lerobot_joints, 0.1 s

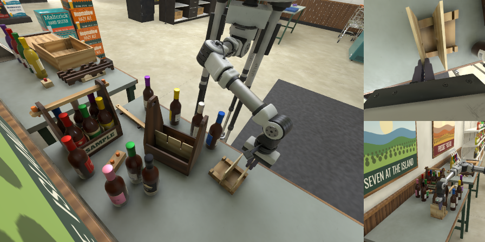R joints 25 99 -107 81 -78 75 84, 814 143 110, 0 0 -100, -50 -87 0, 4. Torso joints 672. Base. Camera 1233 -78 667, -71 -13 -69, -26 96 9
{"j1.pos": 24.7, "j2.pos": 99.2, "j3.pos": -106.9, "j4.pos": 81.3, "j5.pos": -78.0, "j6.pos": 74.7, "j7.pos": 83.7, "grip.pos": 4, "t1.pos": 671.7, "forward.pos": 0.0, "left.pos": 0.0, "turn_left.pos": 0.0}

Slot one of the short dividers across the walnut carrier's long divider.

{"j1.pos": 26.6, "j2.pos": 103.2, "j3.pos": -103.7, "j4.pos": 82.5, "j5.pos": -74.9, "j6.pos": 78.3, "j7.pos": 82.0, "grip.pos": 0, "t1.pos": 671.8, "forward.pos": 0.0, "left.pos": -0.1, "turn_left.pos": 0.0}
